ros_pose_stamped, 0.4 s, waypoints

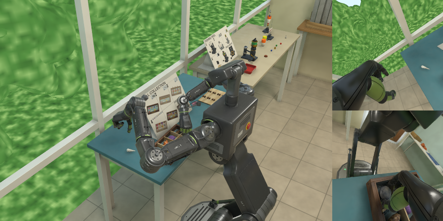R 337 -94 35, 0 0 -100, -75 66 0, 21, tips 14 22 124, 15 71 125, 6 45 64, -10 42 57, -22 41 52. L 421 377 330, -1 -1 -100, -99 -17 1, 30, tips 15 -16 124, 15 -78 125, 6 -44 74, -10 -40 66, -21 -39 60. Base. Camera -590 1308 1398, 51 -64 -57, -78 -62 0
right_pose: {position: {x: 0.3367, y: -0.0943, z: 0.0346}, orientation: {x: 0.413, y: -0.911, z: -0.001, w: 0.001}}
right_gripper: {position: 0.0205}
right_thumb: {thumb_x: 0.0141, thumb_y: 0.0223, thumb_z: 0.1242}
right_index: {index_x: 0.0146, index_y: 0.0710, index_z: 0.1253}
right_middle: {middle_x: 0.0063, middle_y: 0.0448, middle_z: 0.0640}
right_ring: {ring_x: -0.0103, ring_y: 0.0425, ring_z: 0.0574}
right_little: {little_x: -0.0217, little_y: 0.0407, little_z: 0.0523}
left_pose: {position: {x: 0.4209, y: 0.3771, z: 0.3300}, orientation: {x: 0.765, y: -0.644, z: -0.001, w: 0.006}}
left_gripper: {position: 0.0299}
left_thumb: {thumb_x: 0.0150, thumb_y: -0.0159, thumb_z: 0.1243}
left_index: {index_x: 0.0152, index_y: -0.0777, index_z: 0.1251}
left_middle: {middle_x: 0.0063, middle_y: -0.0438, middle_z: 0.0741}
left_ring: {ring_x: -0.0102, ring_y: -0.0400, ring_z: 0.0658}
left_little: {little_x: -0.0210, little_y: -0.0391, little_z: 0.0595}
base: {forward: 0.0000, left: 0.0000, turn_left: 0.000}

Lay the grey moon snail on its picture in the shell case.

right_pose: {position: {x: 0.3366, y: -0.0951, z: 0.0301}, orientation: {x: 0.413, y: -0.911, z: -0.001, w: 0.001}}
right_gripper: {position: 0.0055}
right_thumb: {thumb_x: 0.0148, thumb_y: 0.0291, thumb_z: 0.1231}
right_index: {index_x: 0.0154, index_y: 0.0641, index_z: 0.1242}
right_middle: {middle_x: 0.0063, middle_y: 0.0443, middle_z: 0.0642}
right_ring: {ring_x: -0.0104, ring_y: 0.0427, ring_z: 0.0573}
right_little: {little_x: -0.0212, little_y: 0.0406, little_z: 0.0529}
left_pose: {position: {x: 0.4210, y: 0.3770, z: 0.3300}, orientation: {x: 0.765, y: -0.644, z: -0.001, w: 0.006}}
left_gripper: {position: 0.0294}
left_thumb: {thumb_x: 0.0149, thumb_y: -0.0161, thumb_z: 0.1243}
left_index: {index_x: 0.0152, index_y: -0.0776, index_z: 0.1251}
left_middle: {middle_x: 0.0063, middle_y: -0.0437, middle_z: 0.0735}
left_ring: {ring_x: -0.0102, ring_y: -0.0400, ring_z: 0.0654}
left_little: {little_x: -0.0206, little_y: -0.0392, little_z: 0.0596}
